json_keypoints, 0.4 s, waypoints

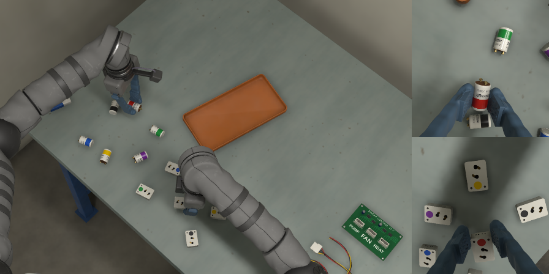R 459 1 873, 2 7 -100, -95 -30 -4, 27. L 649 247 877, -4 -15 -99, -100 5 3, 19. Camera -64 -191 2473, 40 13 -91, 37 -93 3
{"right": {"points": [456.2, -7.6, 992.5, 480.7, 8.2, 873.8, 436.4, -6.0, 871.9]}, "left": {"points": [653.5, 264.4, 995.6, 629.6, 247.7, 877.6, 668.9, 245.8, 876.4]}}

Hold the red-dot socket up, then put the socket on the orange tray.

{"right": {"points": [441.4, 17.2, 1004.6, 479.8, 20.4, 890.5, 460.4, 21.9, 885.8]}, "left": {"points": [645.4, 272.2, 1025.1, 618.9, 230.1, 915.4, 637.3, 237.3, 910.1]}}
